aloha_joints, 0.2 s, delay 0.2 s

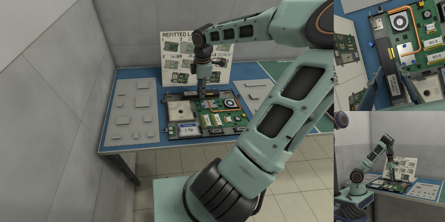R joints 55 41 66 104 -50 68 120, 499 -105 898, 0 -15 -99, -100 1 0, 40. Torso joints 269. Base. Head -6 52. Camera -5 127 1399, 61 -6 -79, -10 -99 0
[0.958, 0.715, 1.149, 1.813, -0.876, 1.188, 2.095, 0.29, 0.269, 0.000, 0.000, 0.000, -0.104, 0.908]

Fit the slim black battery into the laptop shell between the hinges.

[0.948, 0.714, 1.134, 1.824, -0.894, 1.169, 2.112, 0.23, 0.269, 0.000, 0.000, 0.000, -0.103, 0.907]
